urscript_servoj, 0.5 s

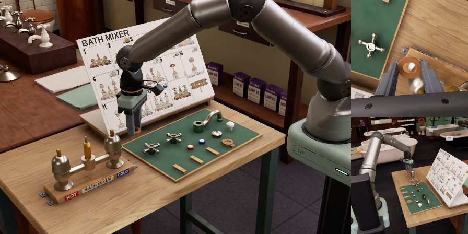R joints 23 45 -28 86 23 55 2, 482 -388 977, 0 0 -100, 87 50 0, 36. Torso joints 582. Base. Camera 1186 677 1680, -56 -69 -47, -77 64 -1
servoj([0.4016, 0.7833, -0.4850, 1.5018, 0.4086, 0.9620, 0.0424])
rq_move(172)
set_torso([0.582])
set_base([0.000, 0.000, 0.0000])

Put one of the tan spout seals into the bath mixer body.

servoj([0.4712, 1.0405, -0.4614, 0.8949, 0.4122, 1.2793, 0.2032])
rq_move(195)
set_base([0.000, 0.000, 0.0001])
